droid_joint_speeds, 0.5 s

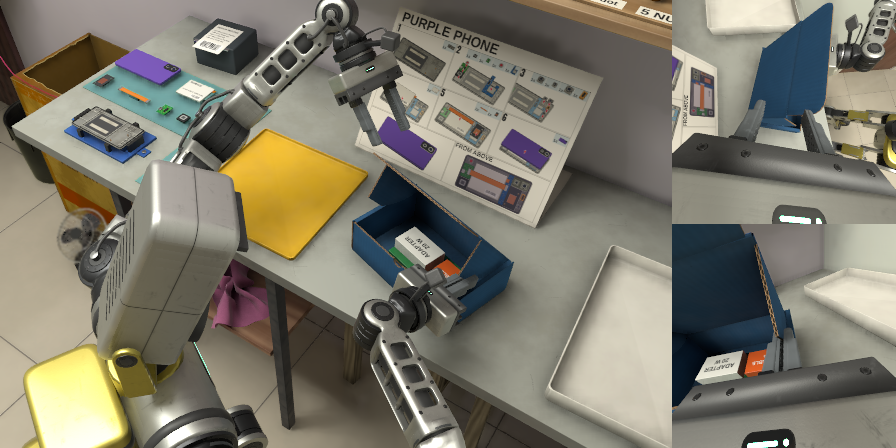R joints 98 37 -91 119 -158 74 86, 557 -71 98, 96 14 -24, 15 -99 -1, 2. L joints 112 26 -57 44 -70 107 -46, 536 160 259, 12 -66 -75, -99 -14 -4, 52. Torso joints 176. Base. Camera 25 -558 973, 34 59 -73, 87 -49 1

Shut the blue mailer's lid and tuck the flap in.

[0.00, 0.00, 0.00, 0.00, 0.00, 0.00, 0.00, 1.00, -0.21, 0.11, 0.03, 0.64, 0.05, -0.25, 0.38, 0.53, 0.000, 0.000, 0.000, 0.000]
